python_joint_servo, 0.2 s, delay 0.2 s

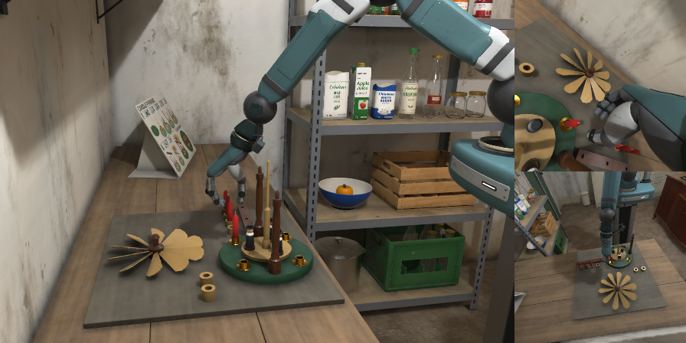R joints 20 46 97 11 -12, 610 -187 134, -22 -6 -97, 96 -17 -21, 29, tips 15 25 124, 24 68 125, 7 69 125. Torso joints 712. Camera 608 848 521, -6 -96 -29, -100 5 2
arm.servo_j([0.341, 0.810, 1.688, 0.199, -0.211])
arm.gripper.move(0.029)
arm.move_thumb(0.015, 0.025, 0.124)
arm.move_index(0.024, 0.068, 0.125)
arm.move_middle(0.007, 0.069, 0.125)
torso.move(0.712)

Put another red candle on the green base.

arm.servo_j([0.467, 0.996, 1.339, 0.476, -0.264])
arm.move_thumb(0.015, 0.024, 0.124)
